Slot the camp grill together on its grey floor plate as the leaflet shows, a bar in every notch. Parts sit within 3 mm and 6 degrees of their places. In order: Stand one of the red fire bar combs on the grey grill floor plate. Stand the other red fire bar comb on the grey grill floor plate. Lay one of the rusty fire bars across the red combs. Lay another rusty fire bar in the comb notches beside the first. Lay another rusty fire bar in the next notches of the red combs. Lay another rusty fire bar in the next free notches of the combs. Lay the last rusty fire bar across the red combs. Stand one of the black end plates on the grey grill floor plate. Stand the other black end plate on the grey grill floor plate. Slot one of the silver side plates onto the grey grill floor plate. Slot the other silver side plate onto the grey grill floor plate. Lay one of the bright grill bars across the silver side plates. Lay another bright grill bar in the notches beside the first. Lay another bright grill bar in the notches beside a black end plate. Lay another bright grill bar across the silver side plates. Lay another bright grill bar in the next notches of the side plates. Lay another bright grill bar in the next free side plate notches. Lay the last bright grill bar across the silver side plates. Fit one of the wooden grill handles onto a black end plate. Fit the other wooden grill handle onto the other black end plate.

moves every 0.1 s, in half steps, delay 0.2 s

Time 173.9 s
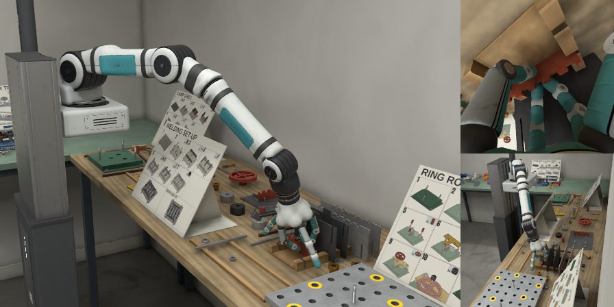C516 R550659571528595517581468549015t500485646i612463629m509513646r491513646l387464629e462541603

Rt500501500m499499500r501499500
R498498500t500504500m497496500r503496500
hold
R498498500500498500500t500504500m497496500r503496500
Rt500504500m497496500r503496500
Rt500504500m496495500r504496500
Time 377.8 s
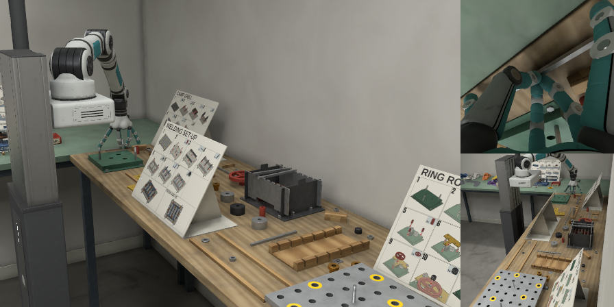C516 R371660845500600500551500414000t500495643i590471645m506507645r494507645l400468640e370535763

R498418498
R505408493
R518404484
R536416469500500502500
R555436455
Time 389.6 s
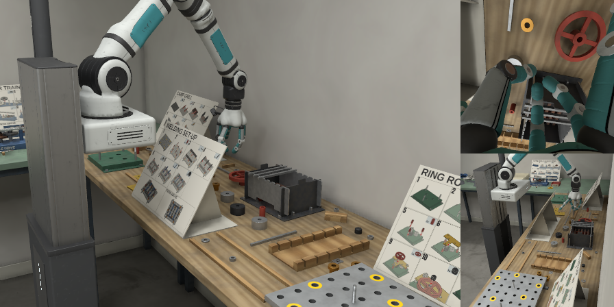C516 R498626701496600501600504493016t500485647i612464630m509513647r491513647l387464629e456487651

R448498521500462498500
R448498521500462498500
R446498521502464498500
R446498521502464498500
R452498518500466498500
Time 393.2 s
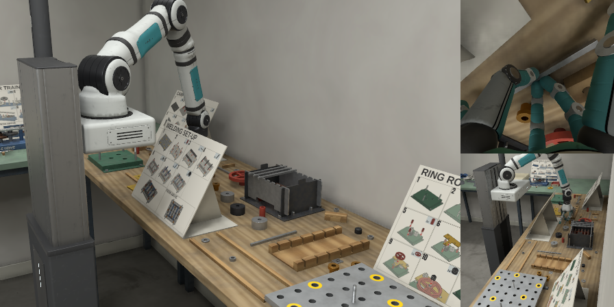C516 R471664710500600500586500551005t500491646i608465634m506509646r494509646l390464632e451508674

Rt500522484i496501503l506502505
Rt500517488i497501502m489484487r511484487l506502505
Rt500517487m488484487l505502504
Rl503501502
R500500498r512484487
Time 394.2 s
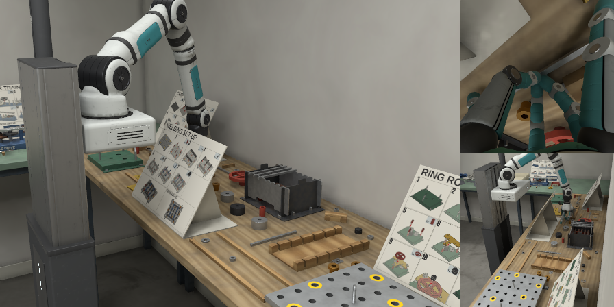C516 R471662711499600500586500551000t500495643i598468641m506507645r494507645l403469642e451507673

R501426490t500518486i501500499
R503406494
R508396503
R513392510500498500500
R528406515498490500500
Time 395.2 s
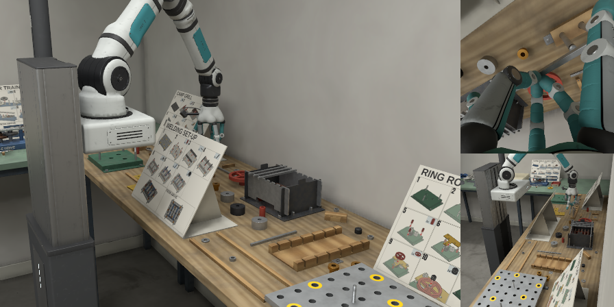C516 R488626713498600499571502570000t500495644i595469643m506507645r494507645l403469642e449488657

R566496480498462500500
R561498472498464500500
R556498467498464500500
R554498461498464500500
R553498457498462500500
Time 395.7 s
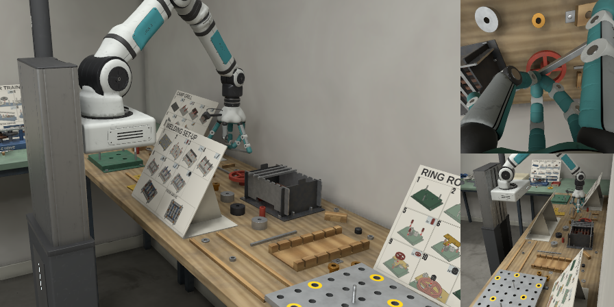C516 R506626707498600496543505590000t500495644i595469643m506507645r494507645l403469642e458492655

R551498453498462500500
R549496454498464500500
R548496452498464500500
R548498450498462498500
R548498450498462498500
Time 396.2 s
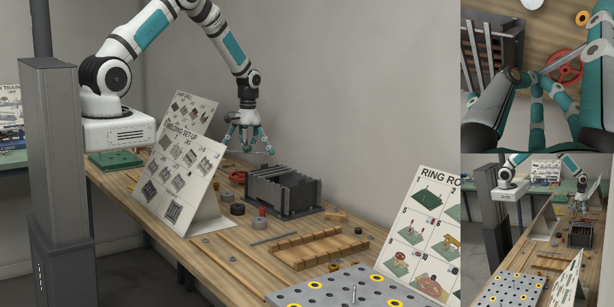C516 R518626696499600494512506599000t500495644i595469643m506507645r494507645l403469642e464493650

R548496450498464500500
R548496450498464500500
R546498450498462498500
R546498450498462498500
R548498450498464498500
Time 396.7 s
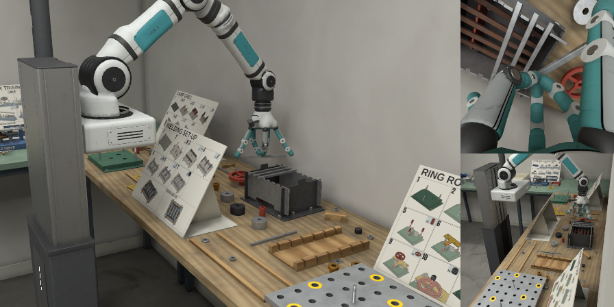C516 R533626681502600492473508596000t500495644i595469643m506507645r494507645l403469642e469493644

R548498450498464498500
R543508454498466498500
R536528463498472498500
R523542475498482498500
R509544489
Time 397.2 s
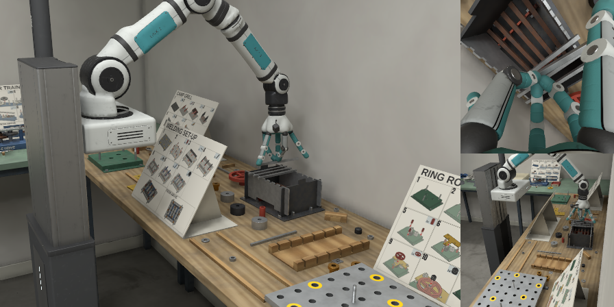C516 R543629670505599491448510585000t500495644i595469643m506507645r494507645l403469642e475497639

R499530496
R498512498
hold
hold
R500502498502500498500
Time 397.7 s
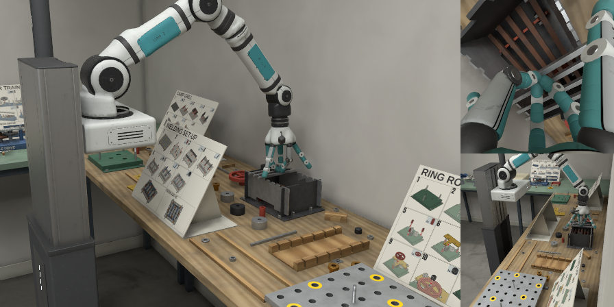C516 R545636669506599491445511583000t500495644i595469643m506507645r494507645l403469642e478501640

R500510498503498496500
R499514496
R499512496
R500506498
hold
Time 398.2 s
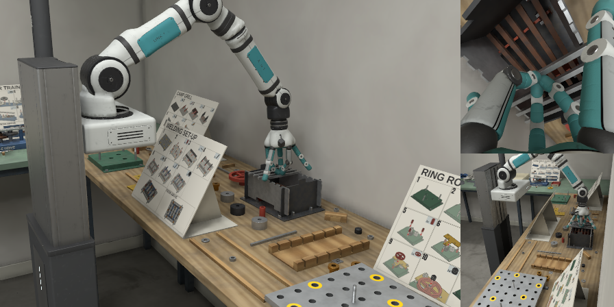C516 R545639669508599492444511582000t500495644i595469643m506507645r494507645l403469642e479502640

hold
Rt500516488i503499498m490487489r510487489l496498497
R498500498t500506495i511496492m495494495r505494495
Rt500494501i516495487m501503500r499503500l490497493
R500498498t500489503i513496490m504506502r496506502l485495488
R499496496t500488504l487496489
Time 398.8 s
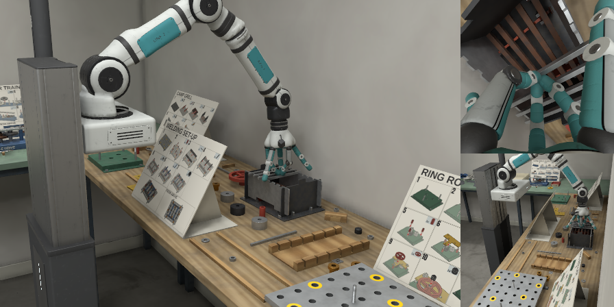C516 R545639669508599492444511582003t500492643i604466637m507508645r493508645l398467639e479502640

R498494496t500490504
R498492498t500497501i504499496l496499496
R498490498t500501500i504499496l496499496
R500488498
R500488498i502499498
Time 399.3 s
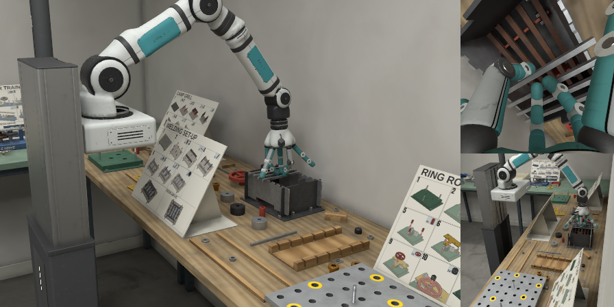C516 R545637669508599492444511582016t500483647i609465632m510512647r490512647l390464632e478501640

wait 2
Ri504499496
hold
R499494496
R498480496i502499498
R496462501500502500500
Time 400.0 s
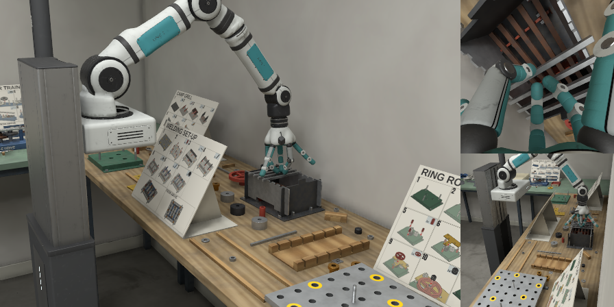C516 R545636669508599492444511582016t500484647i610465632m510512647r490512647l390464632e478500640

R480452515500508500500
R457454530502516502500i504499496
R437470546502524502500
R422488556502532502500
R417500561502534502500
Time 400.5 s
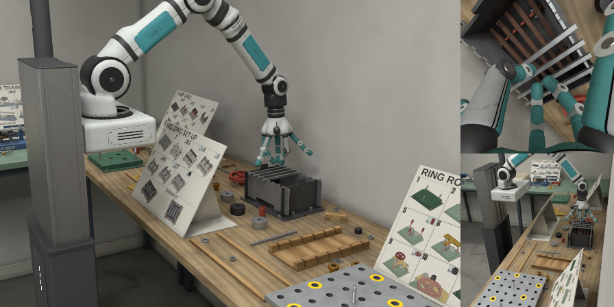C516 R537626675506600492454510588016t500484647i610465632m510512647r490512647l390464632e471492641

R417500561502534502500
R417498561502532502500
R417498561502532502500
R417498561502534502500
R417498559504534501500
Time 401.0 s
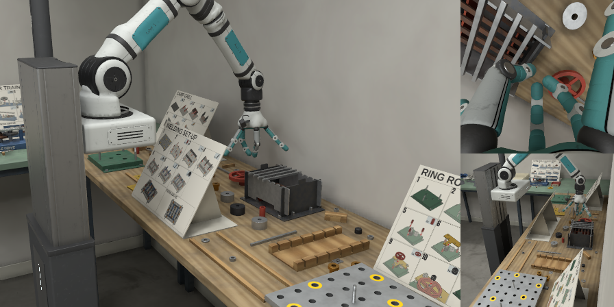C516 R517626691504600492481508598016t500484647i610465632m510512647r490512647l390464632e461490649

R417498559504534501500
R417498561504534501500
R417498561502534502500
R417498559502534502500
R417498559504534501500
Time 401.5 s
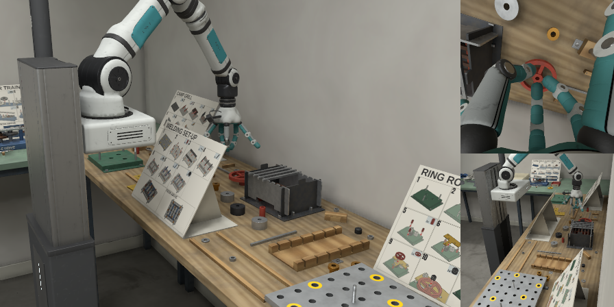C516 R494626709501600494513506599016t500484647i610465632m510512647r490512647l390464632e451489657

R419498561504532499500
R419498561504532499500
R417498559504534501500
R417498559504534501500
R417498561504534499500
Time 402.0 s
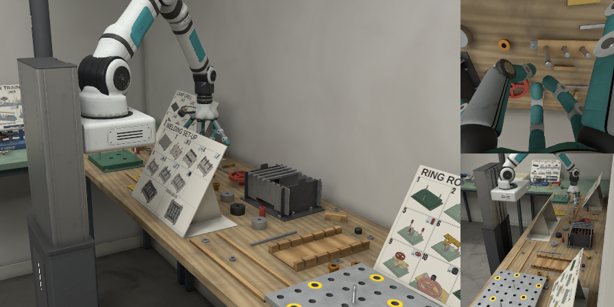C516 R472626726500600496543504590016t500484647i610465632m510512647r490512647l390464632e441490665

R417498561502534500500
R417498559502534500500
R424496554504530499500
R431498547504526499500
R446496537502522500500
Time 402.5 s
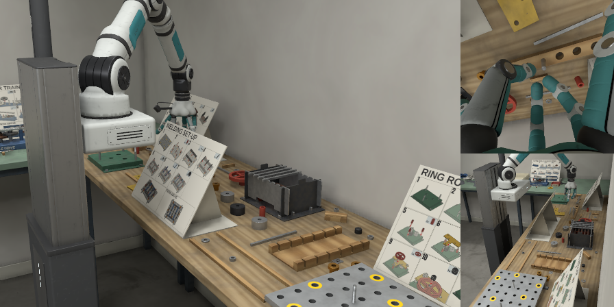C516 R449626744500600498570501572016t500484647i610465632m510512647r490512647l390464632e430495672

R463498525502516500500
R483498512
hold
hold
R499498496
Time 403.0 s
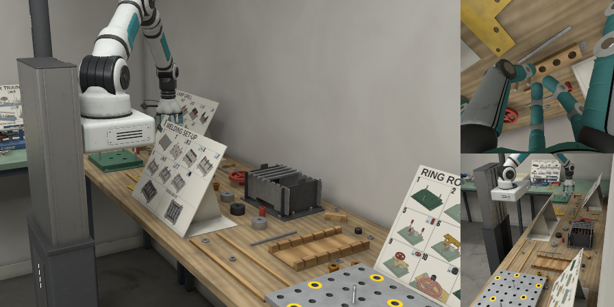C516 R439626752500600500579500561016t500484647i610465632m510512647r490512647l390464632e426497675

hold
hold
R502512500
R504532501500502500500
R506552503
R509566507
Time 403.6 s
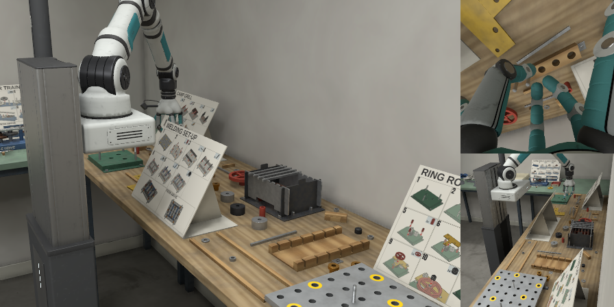C516 R439628752500600500579500561016t500484647i610465632m510512647r490512647l390464632e426499677

R509578505
R506584503
R502584500
R500578498
R500562498
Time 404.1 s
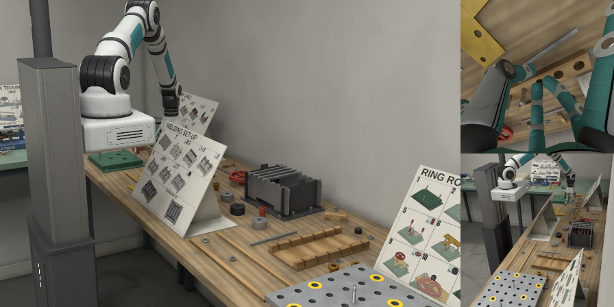C516 R442651754500600499580500561016t500484647i610465632m510512647r490512647l390464632e429515685

R499546496
R500532498
R500524498
hold
R499502496
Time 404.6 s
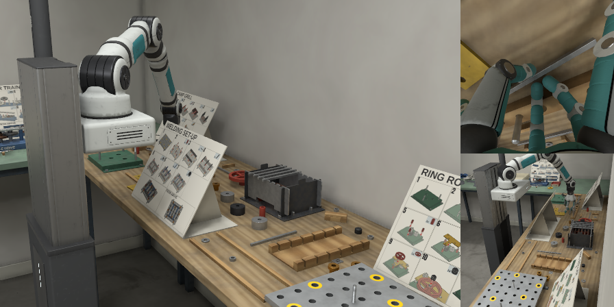C516 R442664754500600500580500561015t500484647i610465632m510512647r491512646l390464632e429524688

Rt500504500i503499497m498497500r502498500l498499497
Rt500505500m497496500r503497500
Rt500505500m497496500r503496500
Rt500505500m497496500r503496500
Rt500501499m499499499r501499499
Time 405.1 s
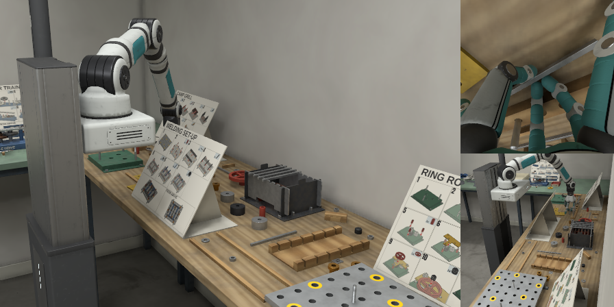C516 R442664755500600500580500561009t500488647i610465632m508510647r492510647l391465633e429524688

Rt500510493i502499498m494493494r506493494l497499498
Rt500519486i499500501m489486488r511486488l500501500
Rt500524483i496501504m487482485r513482485l504501503
Ri494502505l506502505
Ri494502505l506502505
